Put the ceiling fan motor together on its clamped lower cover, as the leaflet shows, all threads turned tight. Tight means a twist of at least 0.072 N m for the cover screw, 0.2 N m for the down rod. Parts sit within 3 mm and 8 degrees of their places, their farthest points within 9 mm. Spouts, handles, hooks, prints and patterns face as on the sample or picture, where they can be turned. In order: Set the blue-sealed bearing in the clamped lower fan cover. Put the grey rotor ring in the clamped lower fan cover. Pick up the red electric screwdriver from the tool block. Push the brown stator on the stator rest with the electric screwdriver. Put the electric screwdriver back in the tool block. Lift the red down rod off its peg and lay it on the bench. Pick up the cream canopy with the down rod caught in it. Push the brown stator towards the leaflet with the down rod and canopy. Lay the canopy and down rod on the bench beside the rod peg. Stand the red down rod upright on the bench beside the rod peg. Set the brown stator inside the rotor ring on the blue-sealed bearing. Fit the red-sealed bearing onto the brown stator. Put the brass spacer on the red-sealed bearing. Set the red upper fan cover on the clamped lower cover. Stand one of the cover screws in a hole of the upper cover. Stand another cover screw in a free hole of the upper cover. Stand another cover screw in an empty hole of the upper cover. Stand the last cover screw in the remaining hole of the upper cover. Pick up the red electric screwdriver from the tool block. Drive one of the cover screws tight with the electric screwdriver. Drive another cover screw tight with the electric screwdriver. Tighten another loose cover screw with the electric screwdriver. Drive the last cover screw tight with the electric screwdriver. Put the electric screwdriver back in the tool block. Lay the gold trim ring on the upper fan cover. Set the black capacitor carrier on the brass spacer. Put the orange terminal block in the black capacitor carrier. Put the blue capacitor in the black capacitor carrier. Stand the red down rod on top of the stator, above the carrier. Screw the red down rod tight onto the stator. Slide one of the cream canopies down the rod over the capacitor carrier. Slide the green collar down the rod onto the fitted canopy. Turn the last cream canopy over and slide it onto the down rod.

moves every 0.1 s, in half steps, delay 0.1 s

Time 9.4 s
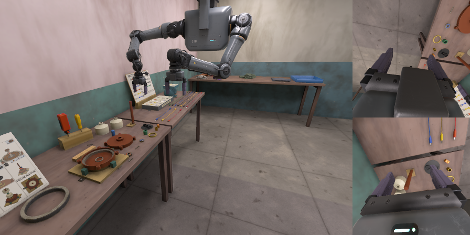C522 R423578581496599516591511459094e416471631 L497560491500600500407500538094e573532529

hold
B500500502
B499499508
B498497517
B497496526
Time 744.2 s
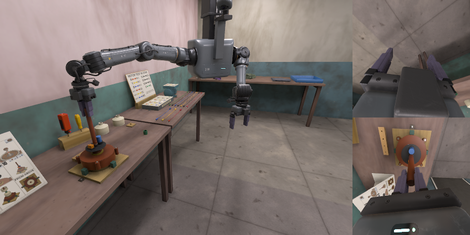C522 R390568433500600499599500484020e454499495 L590608473500600499407500463094e621583553

hold
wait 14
R506542513
R508544513
R508548515e494500506
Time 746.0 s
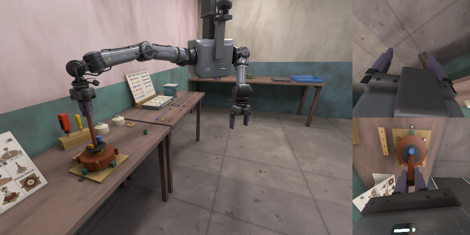C522 R390568433500600499599500484020e454499495 L590608473500600499407500463094e621583553

R508550515e491498508
R510554516
R510556516
hold
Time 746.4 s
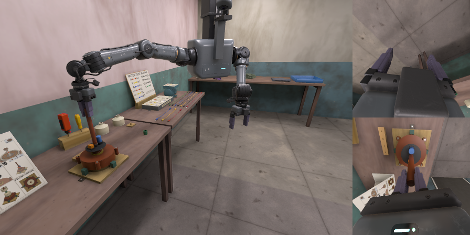C522 R390569433500600499599500484021e453497496 L590608472500600499407499463094e621583553

hold
hold
R509552518
R511554518503506499500
R510554520503532499500e497508503
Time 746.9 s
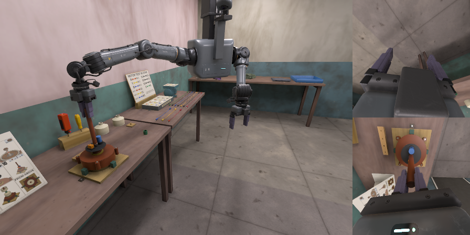C522 R390570433499600498598500482021e453497496 L590608472500600499407499463094e621583553

R510550520503556497500e495512503
R509548518503544497500
hold
hold
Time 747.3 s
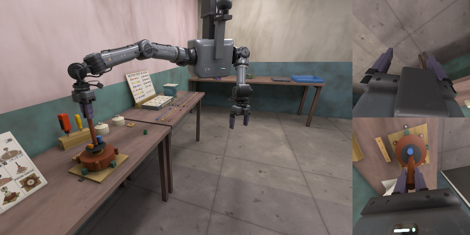C522 R390571434499600498590500457021e453497496 L590608473500600499407500463094e621583553

R508534513
R508526513
R505514510e499504502
R504502508e496504501
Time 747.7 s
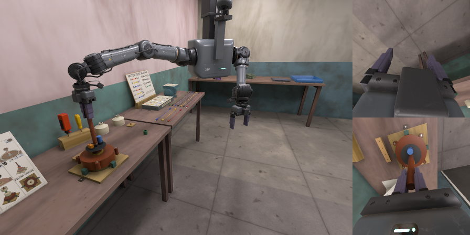C522 R390571434499600498590500457020e453497496 L591608473500600500407500463094e621583553

R503494505
R501488503503498497500
R501486503503488497500
R501486503503476497500
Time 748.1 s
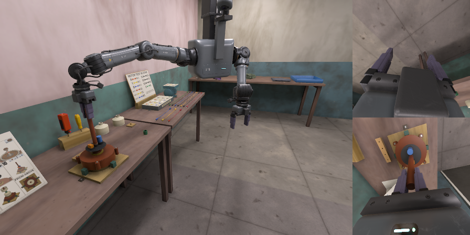C522 R390571434500600498591500459021e453498497 L591608474500600500407500463094e621583553

R500486500503472499500
R500486500503472499500
R500486500503482499500
hold
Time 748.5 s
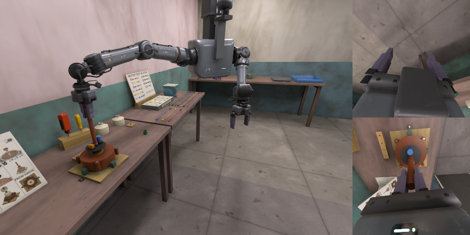C522 R390571434500600498597500475020e453497497 L591608474500600500407500463094e621583553

hold
R502486494
R501486492
R501486492503498499500
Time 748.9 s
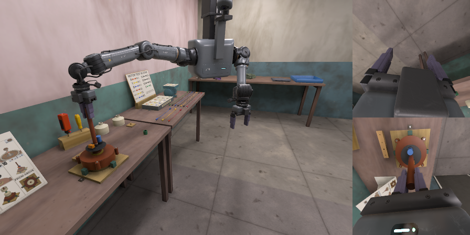C522 R391571434500600499597500476020e453499496 L591608474500600500407500463094e621583553

hold
hold
hold
R501492496
R501498496501498498520
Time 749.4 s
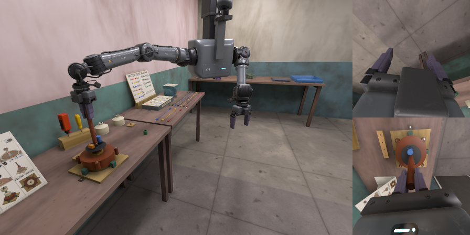C522 R391571433500600500597500476020e453500496 L591608474500600500407500463094e621583553

R501498498
R500498500499500497500
hold
hold
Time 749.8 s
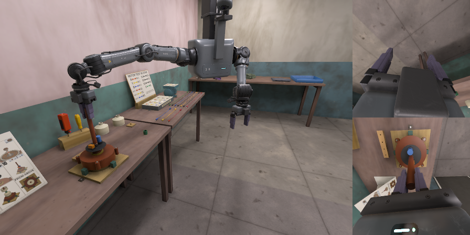C522 R391571433500600500597500477036e453500496 L591608473500600500407500463094e621583553

hold
R501498503
R500478500
R500456500
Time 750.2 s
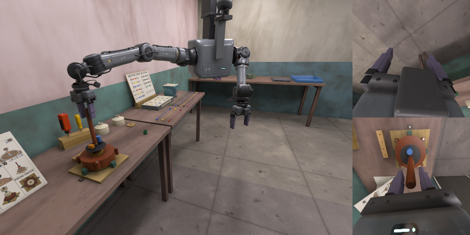C522 R391570433501600500597499477040e453499496 L591608473500600500407500463094e621583553

R500442500
R499440502
R498448512501494504500
R498460527503488509500
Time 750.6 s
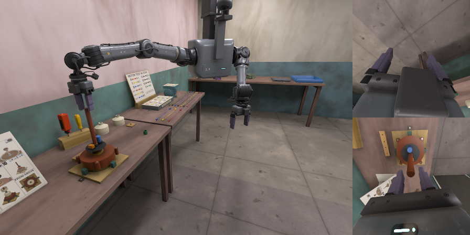C522 R391558433500600500597500477040e454491497 L591608473500600500407500463094e621583553

R494492553506480514500
R489528580508474519512
R489544595512472521500
R491544594512472521500
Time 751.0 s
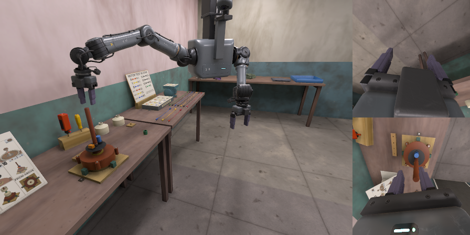C522 R389558447488599503599512494040e455473505 L591608473500600500407500463094e621583553

R492542590512472521500
R492542592515472519500
R490542591515472519500
R490544589515474518500
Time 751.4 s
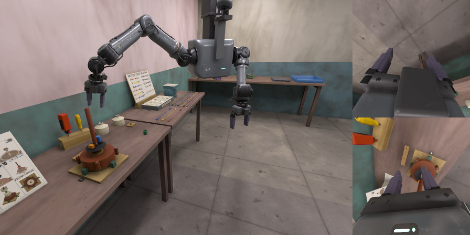C522 R387568467471595508595527517052e455463513 L591608473500600500407500463094e621583553

R490542589517474518500
R490542589517474518500e511490499
R490540589519476519500
R490540589520476517500
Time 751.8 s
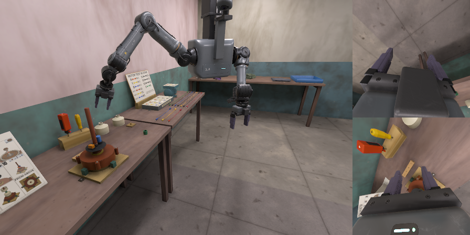C522 R385577487456589513585536539052e457461513 L591608473500600500407500463094e621583553

R490542589520476517500
R490542591522476517500e498520480
R492540592524478516500e498530474
R490540589524478516500e491538476
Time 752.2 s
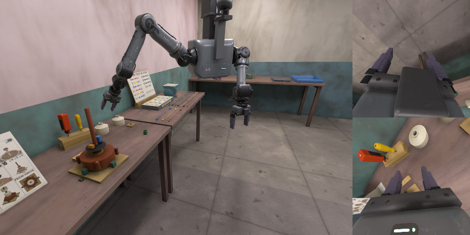C522 R382586507442580517570538560052e456466510 L591608473500600500407500463094e621583553

R491540587524478516500e483546480
R492540590524480516500e478554483
R492540590524480516500e473562487
R492540590527482515500e468568494
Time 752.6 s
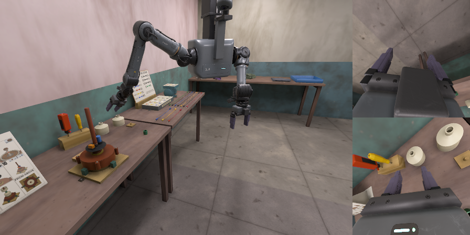C522 R381595527430568521555533577052e452477506 L591608473500600500407500463094e621583553

R490538589529482515500
R490538589529482515500
R490538589529484515500e441578548
R492540590529486515500
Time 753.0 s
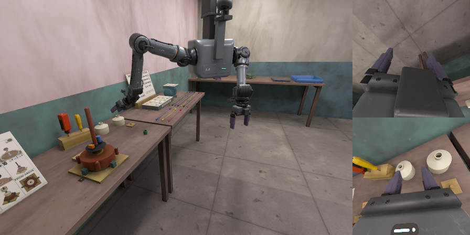C522 R379604547420555524540520589052e441494511 L591608473500600500407500463094e621583553

R493540588529486515500
R494538584529488514500
R496534560522492509500
R498530533513494506500
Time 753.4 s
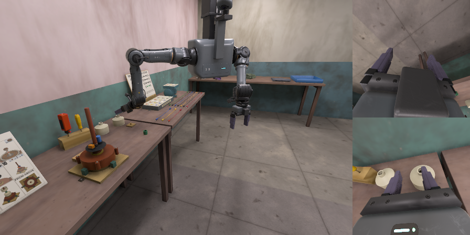C522 R377612566413541527530503595052e431512526 L591608473500600500407500463094e621583553

R498520512505498504500
R500510506503500503500
R500504500
R500502500
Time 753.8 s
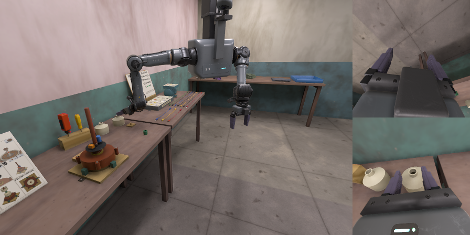C522 R377616569411537527529499596052e430516531 L591608473500600500407500463094e621583553

hold
hold
hold
R492508504
R485516508498498499500
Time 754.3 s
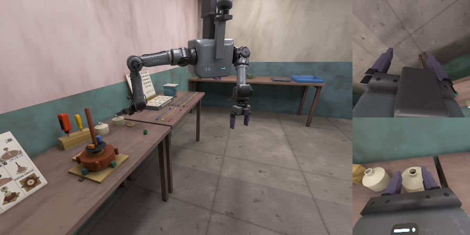C522 R377616569411537527529499596052e430517532 L591608473500600500407500463094e621583553

R474518510
R467520512
R469518511
R477510507
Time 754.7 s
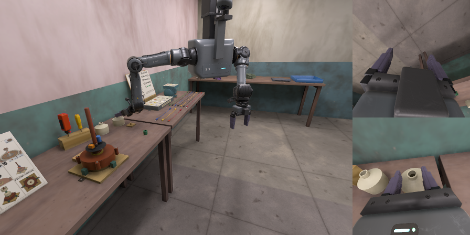C522 R371620571411537526528500596052e429519535 L591608473500600500407500463094e621583553

R489504503
hold
hold
R500500500500500500460
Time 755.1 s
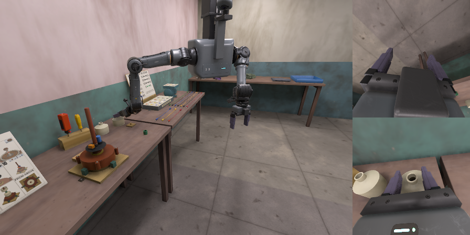C522 R368621572411537526528500596052e429519535 L591608473500600500407500463094e621583553

R500502500500500500460
R500502500500500500460
hold
R500500500498500499460
hold
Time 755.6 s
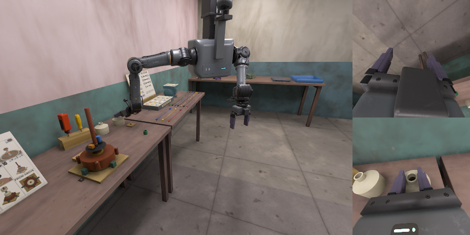C522 R368622572411537526528500596028e429519535 L591608473500600500407500463094e621583553

hold
hold
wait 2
R501484498
R501466490500498500500
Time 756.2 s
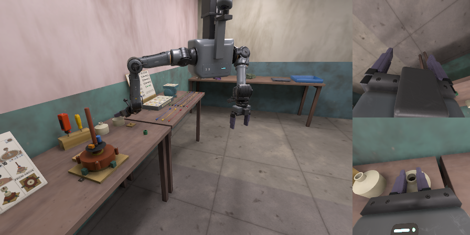C522 R369620572411538525528501596028e429518534 L591608473500600500407500463094e621583553

R504452461501494498500
R507444431501488498500
R510442415501486498500e523442447 Le500502500
R511442411500486500500
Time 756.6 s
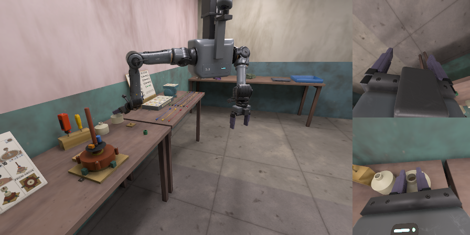C522 R370609559410539518520500598028e433507522 L591608473500600500407500463094e621583553

R511440413500486500500
R510442415501486498500
R511442413501486498500
R509442413500486500500
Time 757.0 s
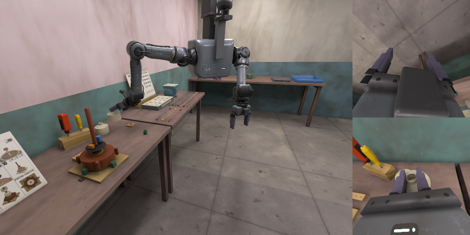C522 R373596539409540509509500600028e441493512 L591608473500600500407500463094e621583553

R511442413500486500500e546442462
R511442413500486500500e552442462
R511442411500486500500
R511442413500486500500
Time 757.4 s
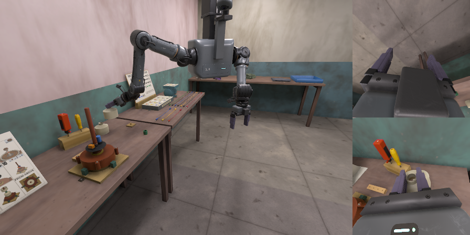C522 R375583520408540499499500600028e452480505 L591608473500600500407500463094e621583553

R511442413500486500500
R511442413500486500500e550444489
R513442414500486500500e539444504
R513442412500486500500e511440537
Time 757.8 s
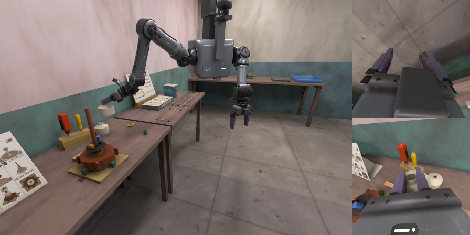C522 R378570501409540489488499599028e461467503 L591608473500600500407500463094e621583553

R511442411500484500500e489442562
R511442413500484500500e479454571
R511440413499486502500e473466571
R513440414497486501500e470478568
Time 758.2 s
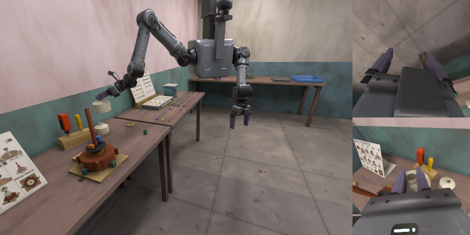C522 R380557481411540479477499597028e458457518 L591608473500600500407500463094e621583553

R513442414498486499500e467490563
R511442413500486500500e475496545
R511440411499484502500e482500530
R513442412499484502500e487504521
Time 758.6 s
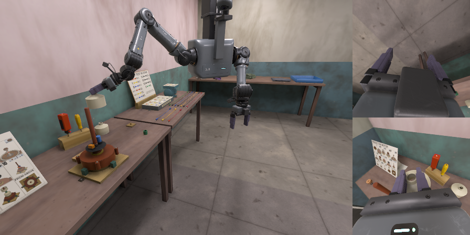C522 R383544462414540469467500594028e452455528 L591608473500600500407500463094e621583553

R513442414499486502500
R513440414499486502500
R515440413499486502500e500502494
R514448416499486502500e489514496
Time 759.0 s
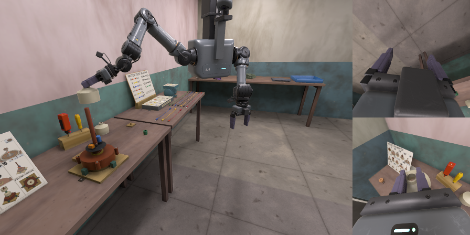C522 R386531443417539460457499590028e452456528 L591608473500600500407500463094e621583553

R510492434497486501500
R507534452497486501500
R505540477499490502500
R502524492499494502500
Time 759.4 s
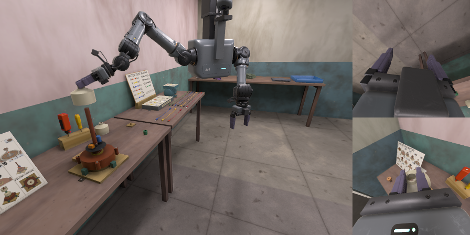C522 R388533432420538453449499586028e449461525 L591608473500600500407500463094e621583553

R500512500
R499506502
hold
R500502500
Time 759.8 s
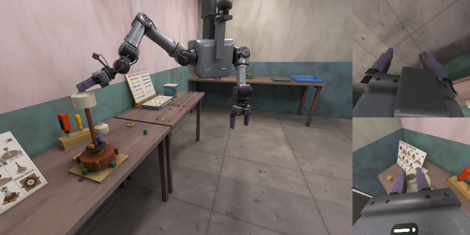C522 R388535432421537452448499585028e449461525 L591608473500600500407500463094e621583553

hold
hold
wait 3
R500510500
R500524500
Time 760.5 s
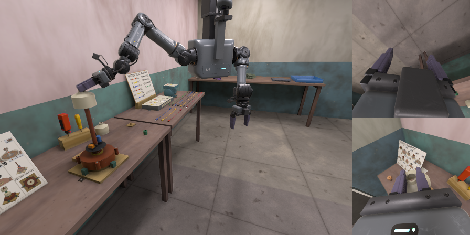C522 R388535432421537452448499585028e449462524 L591608473500600500407500463094e621583553

R500538500
R500548500
R500552500
R500550500
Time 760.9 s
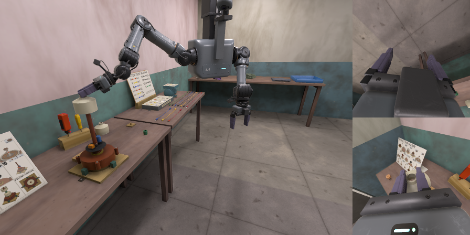C522 R387545432421537452448499585028e446468521 L591608473500600500407500463094e621583553

R500538500
R500526500
R500514500
R500508500
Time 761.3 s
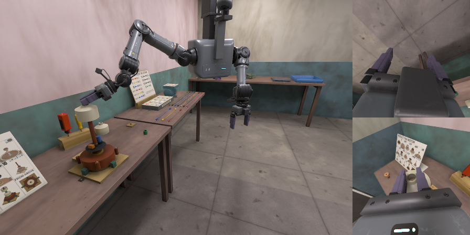C522 R387552432421537452448499585028e445472520 L591608473500600500407500463094e621583553

hold
hold
hold
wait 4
R499504496508500488500
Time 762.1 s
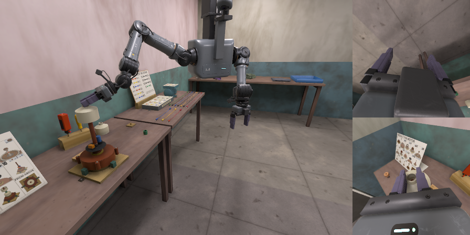C522 R387553432421537452448499585028e445472520 L591608473500600500407500463094e621583553

R498508493514500477500e502494501
R496508492514500477500
R497510497512500483500
R503508503506500489500
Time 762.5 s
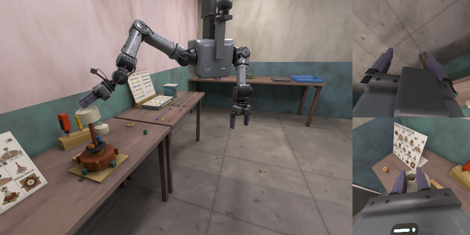C522 R387554430427552456448499585028e445471520 L591608473500600500407500463094e621583553

R506504506501500498500
R505502504494500511500
R502502501487500521500
R502502501486500523500
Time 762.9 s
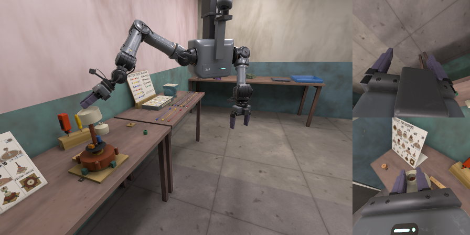C522 R388555431426549455448499585028e445472520 L591608473500600500407500463094e621583553

R502504501488500517500
R501504498493500510500
R501502498
hold
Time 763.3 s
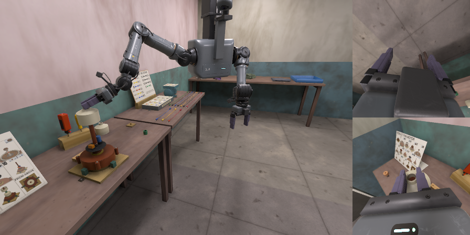C522 R388556431421537452448499585028e444474518 L591608473500600500407500463094e621583553

hold
hold
R501514498
R501530498
R501548498
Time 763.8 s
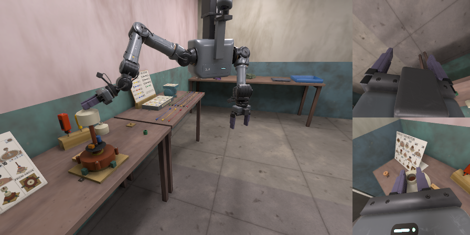C522 R388558431421537452448499585028e443476518 L591608473500600500407500463094e621583553

R501556498e492538485
R500560500e490544484
R500562500e488546490
R501562498e488550492
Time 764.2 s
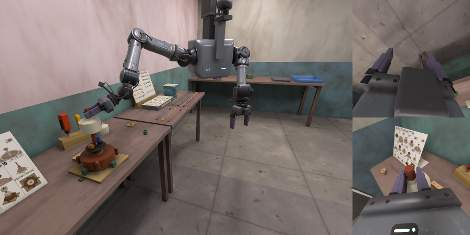C522 R388570431421537452448499585028e441486515 L591608473500600500407500463094e621583553

R503562499
R503560499
R501558498
R501548498
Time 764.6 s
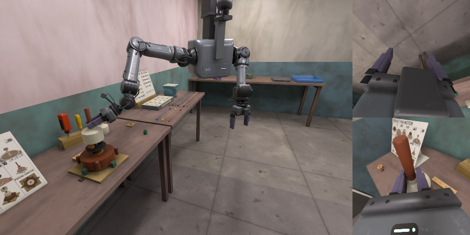C522 R388584431420537452448499585028e438498515 L591608474500600500407500463094e621583553

R501532498
R501520498
R501512498
hold
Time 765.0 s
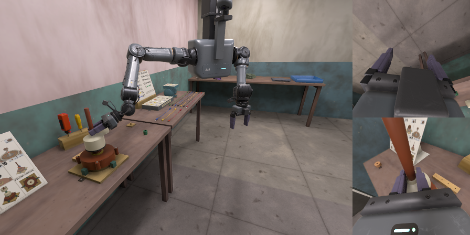C522 R388591431421537452448499585028e437503515 L591608473500600500407500463094e621583553

hold
hold
R500500500500500500500
hold
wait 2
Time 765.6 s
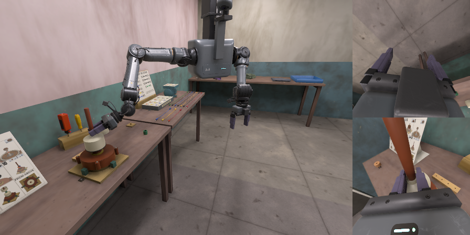C522 R388591431420537452448498585028e437503515 L591608473500600500407500463094e621583553

R501500498500500500520
hold
hold
hold
hold
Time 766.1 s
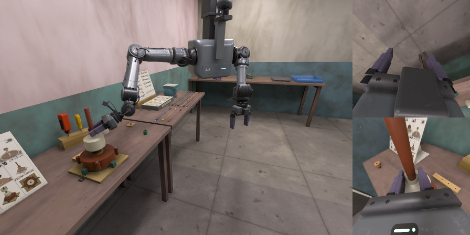C522 R388591431420537452448499585048e437503515 L591608473500600500407500463094e621583553

hold
R506500506
R525498514498500499500
R539496523499500497500
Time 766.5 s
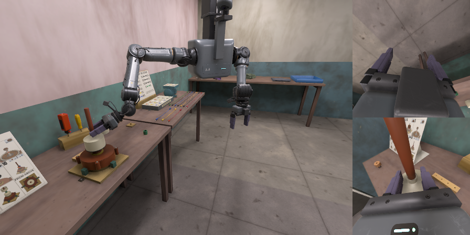C522 R390590433420537452448499585048e437502516 L591608473500600500407500463094e621583553

R542492534501502496500
R541496551504502493500
R541514570505504491500
R540534584506506489504
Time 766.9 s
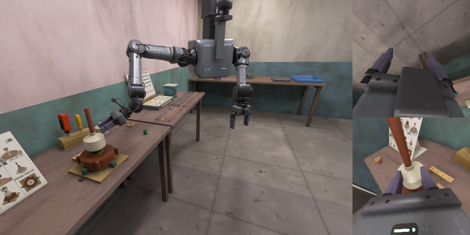C522 R400591444422542454449500586048e437495517 L591608473500600500407500463094e621583553

R542544591506506487500
R543542589506506487500
R544542587506506487500
R543544589506506487500
